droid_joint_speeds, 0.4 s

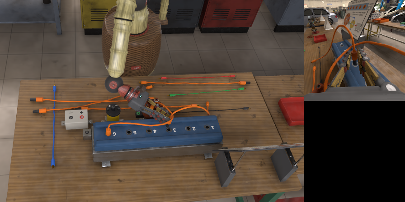R joints 19 26 35 76 87 66 43, 769 20 1042, 51 79 -33, 84 -54 3, 21. Torso joints 217. Base. Camera 1589 -350 2262, -59 21 -78, 20 97 11

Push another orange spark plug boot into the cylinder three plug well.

[-0.03, 0.03, 0.00, -0.03, 0.03, -0.02, -0.01, 1.00, 0.000, 0.000, 0.000, 0.000]
